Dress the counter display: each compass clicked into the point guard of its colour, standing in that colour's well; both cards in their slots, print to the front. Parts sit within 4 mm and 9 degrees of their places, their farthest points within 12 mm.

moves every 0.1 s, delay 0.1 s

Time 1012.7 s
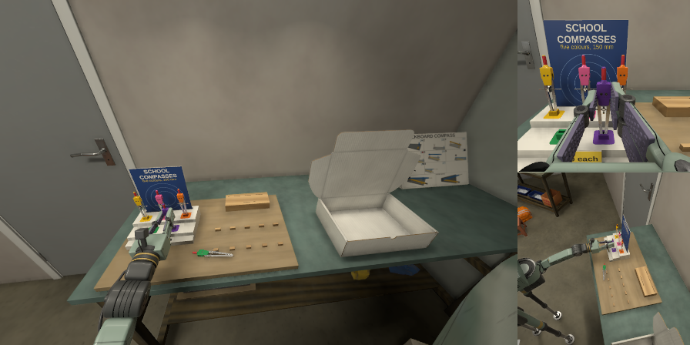C531 R422610359489495599599501511019e433649215

hold
hold
R500500500
hold
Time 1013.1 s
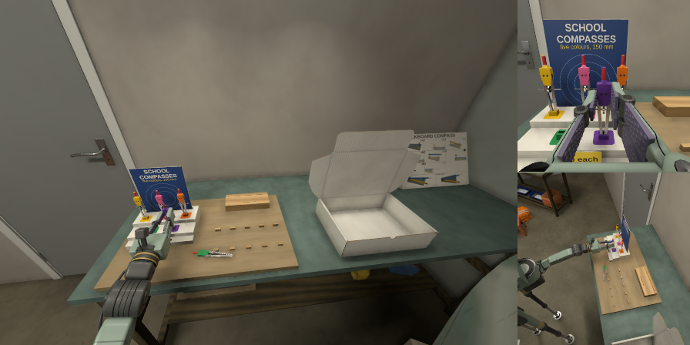C531 R422611359489496599599501511019e432649216

R500500500500500500500
hold
hold
R500501500500500500510
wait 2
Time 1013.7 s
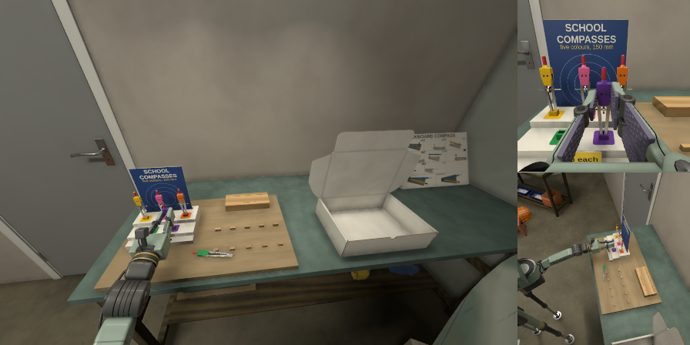C531 R422611359489496599599501511021e433649216

hold
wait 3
R499500501
R499499501
R500499500
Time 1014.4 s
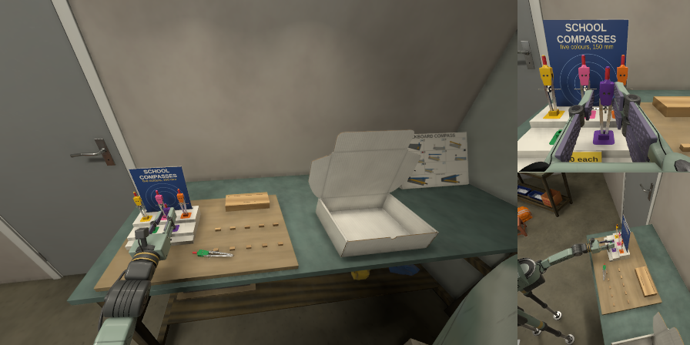C531 R422611359489496599599501511030e433649216

hold
R500499500
hold
hold
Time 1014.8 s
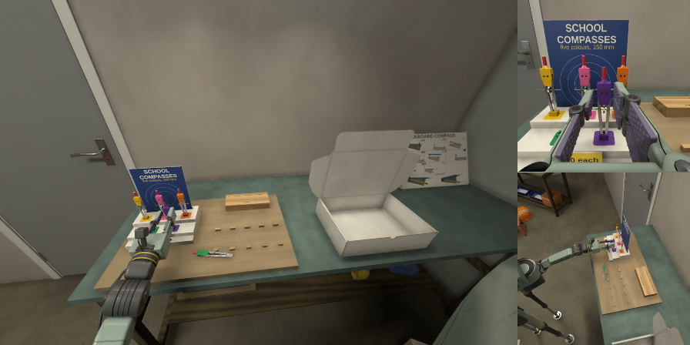C531 R422610359489496599599501511030e432649216

hold
hold
hold
R501499494
R502498486
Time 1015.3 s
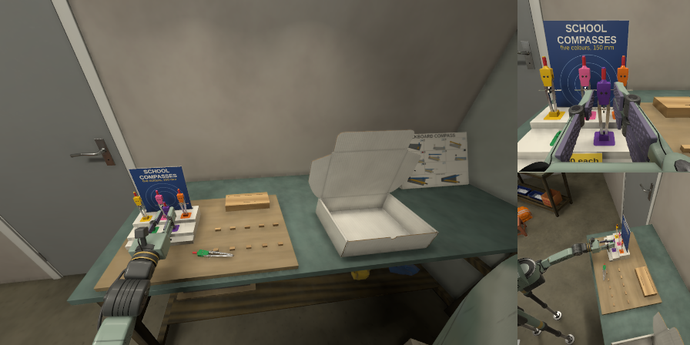C531 R422610359489496599599501511030e432649216

R502497480
R503497477499500499500
R504497476496500496500
R505498479493500492500e495482479
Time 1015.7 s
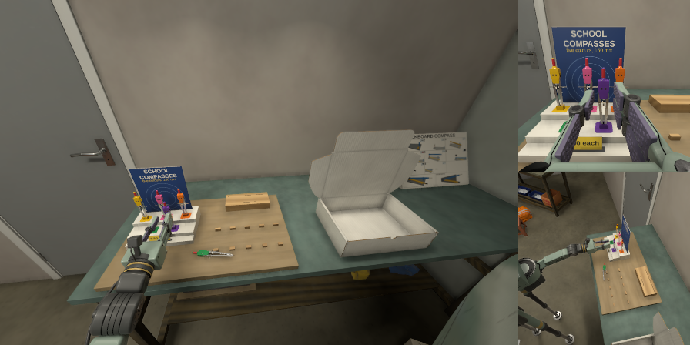C531 R423609350489497599599500511030e435647208

R507500485488500487500e487479489
R508502491484500483500
R511503494481499481500
R512504495481497480500
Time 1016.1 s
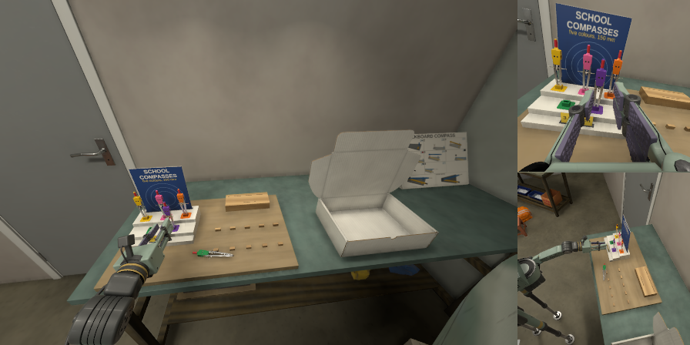C531 R426609344490519598597481514030e430640203

R513504497481495480500
R514504499481494482500e468466525
R516504500480493482500e467462530
R516504500481492482500e472463533
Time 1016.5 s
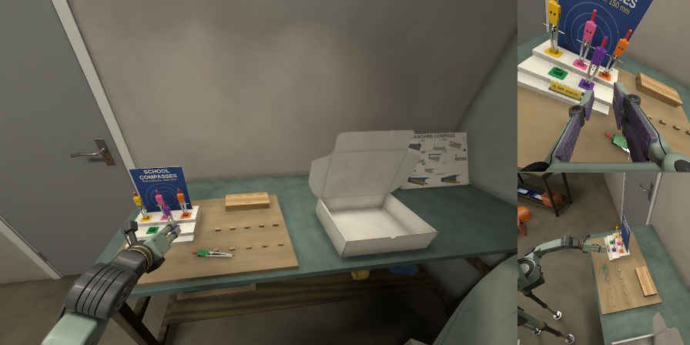C531 R432611343493548587587460529030e417628212

R517505501481490483500
R518505501480489484500
R518505501480489484500
R518505501480488485500
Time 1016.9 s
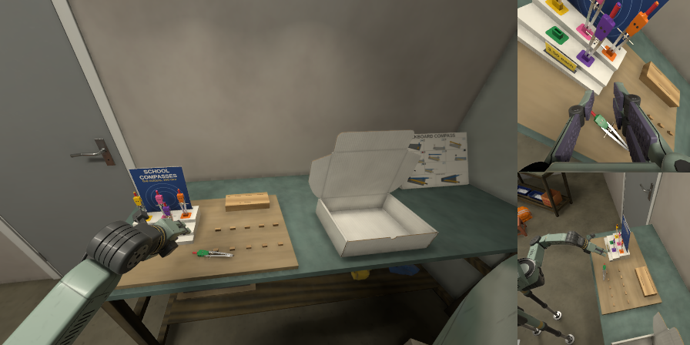C531 R440613343497573568569452554030e407612227

R517506501480487487500
R516506502480486488500
R515506501479485489500
R514506500479485491500
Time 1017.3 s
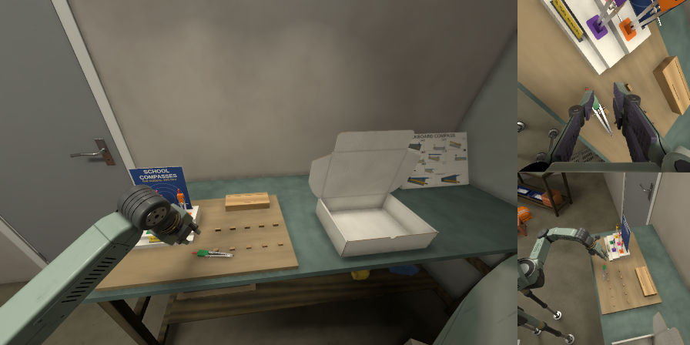C531 R447615343502590543547461580030e403599245

R513507500479485492500e502466532
R511509500479484492500
R508510499481485494500e505466522
R506511499483488496500e505469517
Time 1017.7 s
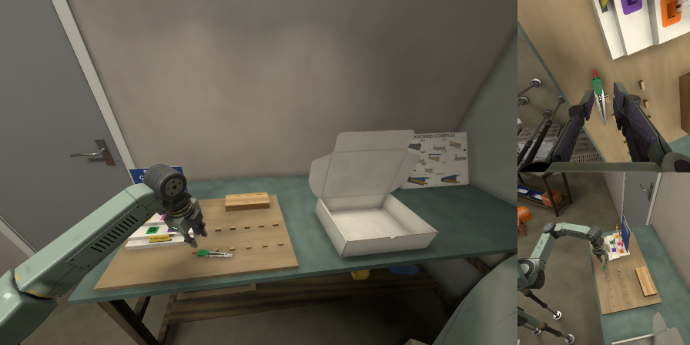C531 R452619343507599513522486596030e403587260

R504511499489491498500
R503511500494495499500
R500507500
R500502500
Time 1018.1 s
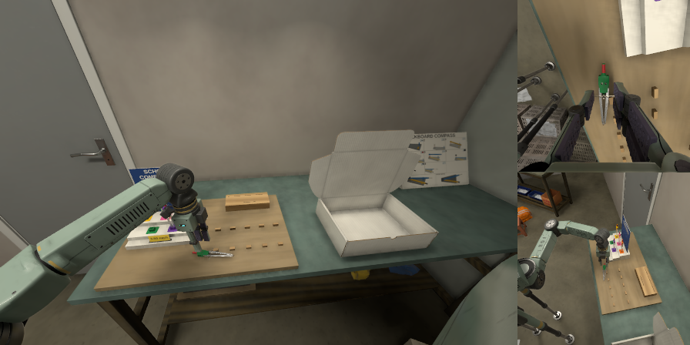C531 R454623343509600499511500599030e405579266

hold
hold
R500506500
R501514500
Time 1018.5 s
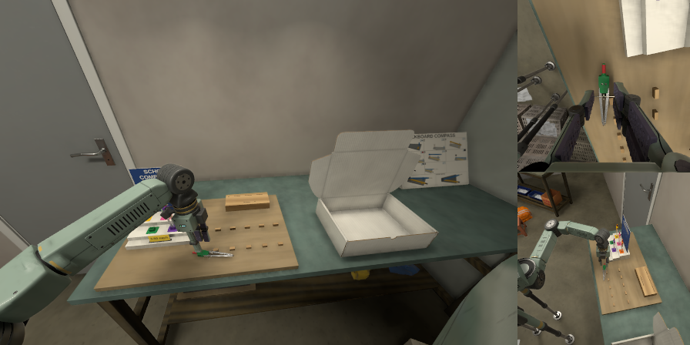C531 R454624343509600499511500599030e405579266

R501521500
R500523500
R500518500
R500513500500499499500
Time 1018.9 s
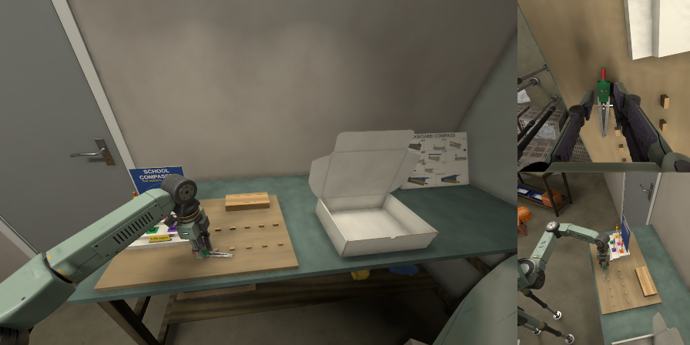C531 R454633343509600499511500599030e405583266

R500506500
hold
hold
R500501500500500500470
hold
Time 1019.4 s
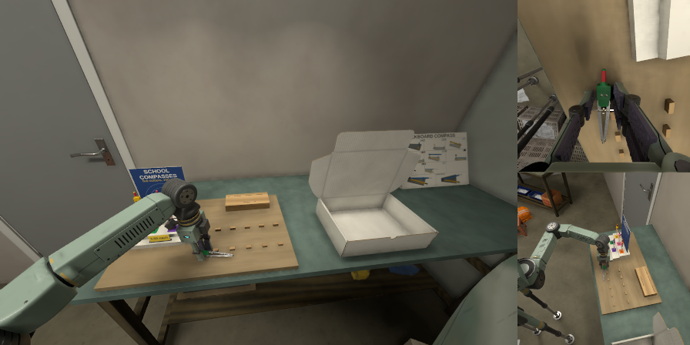C531 R454635343509600499510500599030e405585265

hold
hold
hold
hold
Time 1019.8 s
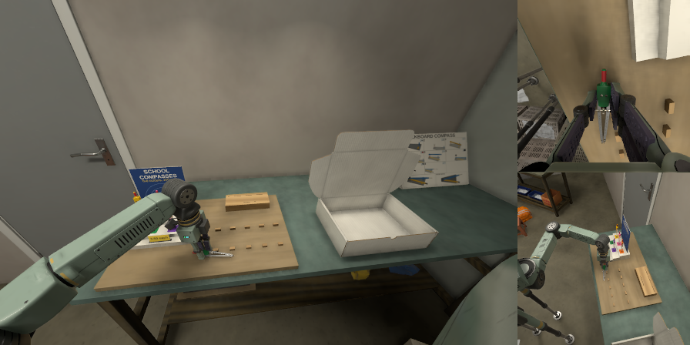C531 R454635343509600499510500599020e405585265

hold
hold
hold
hold
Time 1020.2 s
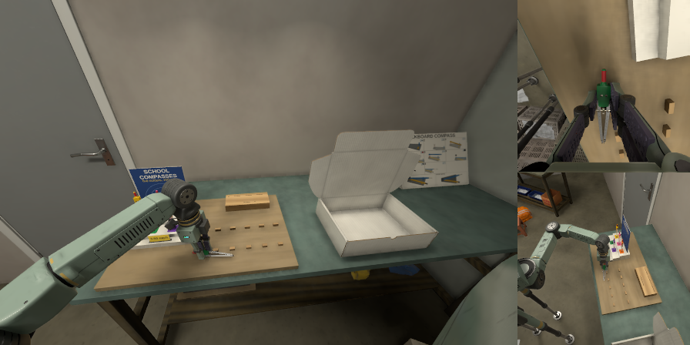C531 R454635343509600499510500599019e405585265

R500494500
R500488500501501500500
R497480501505504501500
R494476501509507502500
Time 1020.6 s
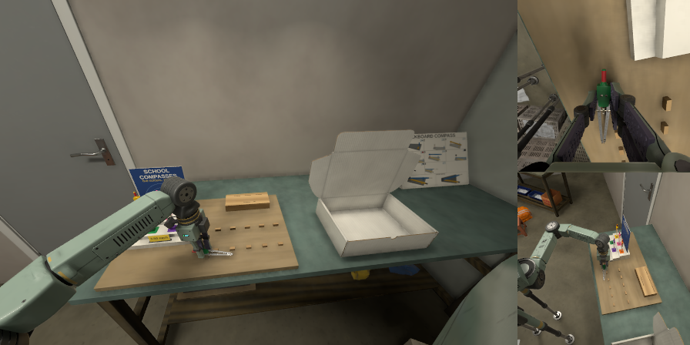C531 R454632343509600500511499599019e405584265

R491474502514511503500
R488475504518514505500
R484475504519515507500e495507470
R481475504520516508500
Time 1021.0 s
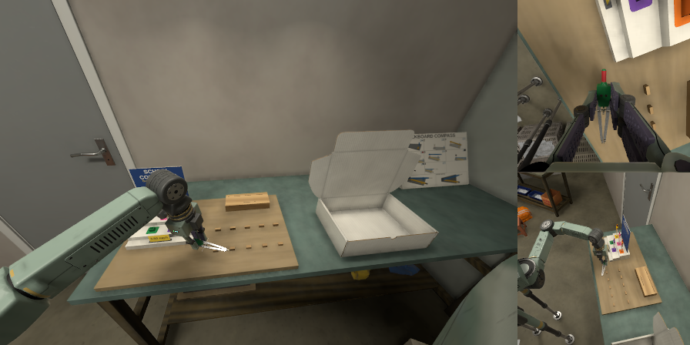C531 R450622344506598518527481594019e403581256

R478475504520516508500
R476476505519515509500
R474476505519514511500
R472477505519514513500
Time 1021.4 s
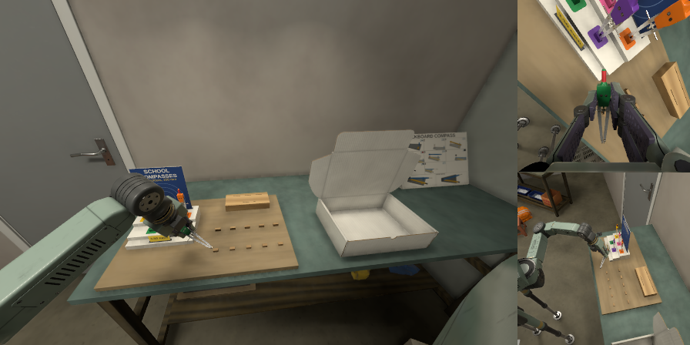C531 R441610346501589545551460576019e402586242

R470479505519513514500
R471482505518512514500
R470484505518511515500
R470486505519510515500
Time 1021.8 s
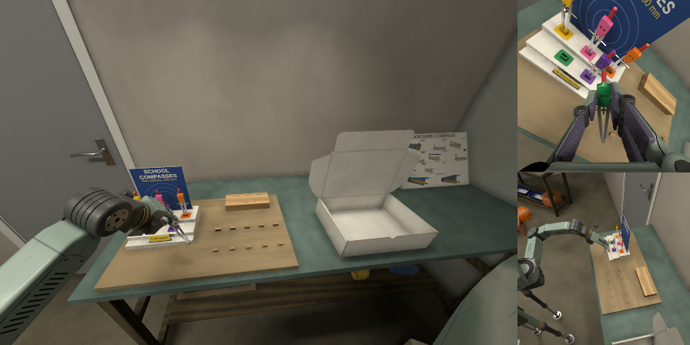C531 R428601348496572569573455551019e403595229

R471489505519510516500
R473491505518509517500
R475494506518507519500
R477497507518506519500
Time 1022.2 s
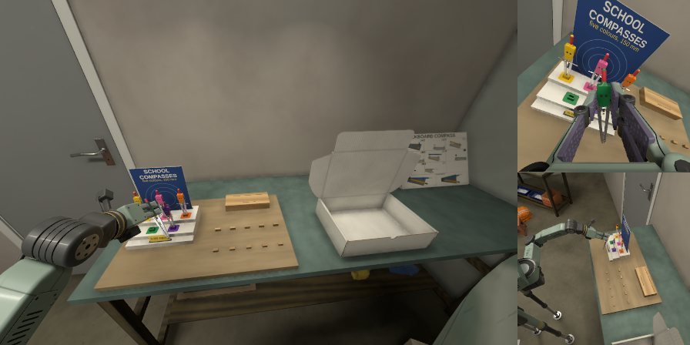C531 R416596350493549587589464527019e408609219

R480500507517505519500
R483502507517504519500
R487505508516502517500
R489507509514501515500
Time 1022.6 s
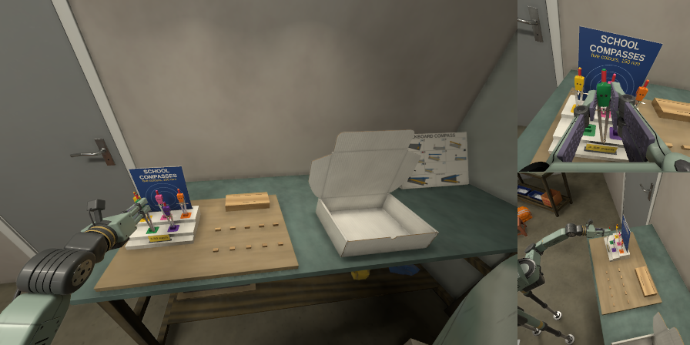C531 R407595354490522597598486513019e415625215

R492508510509501510500
R496508509504501505500
R499506506
hold
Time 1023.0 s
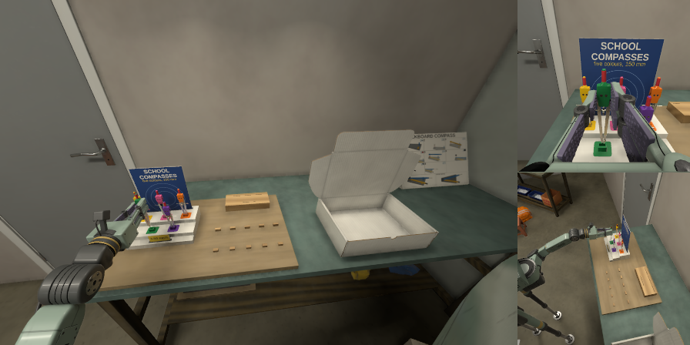C531 R403599358490506599599500510019e419633216

hold
R500499499
hold
R499501500
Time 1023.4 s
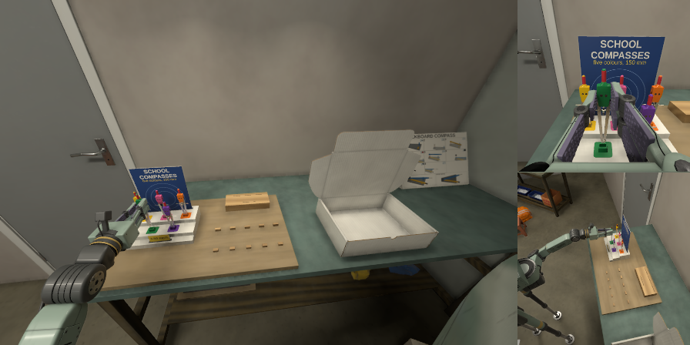C531 R403599358490506599599500510019e419634216

R499503501
R500504501
R500505500e502502498
R500506500e502501498
